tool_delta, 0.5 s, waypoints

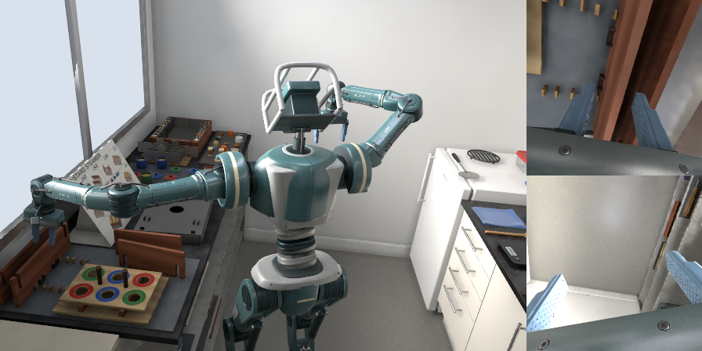R 318 670 1741, 0 100 0, -95 0 -31, 110. L -664 889 1235, -16 99 2, -98 -16 10, 42. Base. Camera 1838, 3 44 90, 100 -6 0

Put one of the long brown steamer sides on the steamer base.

R500500500 L500499539500500501460 B500500500
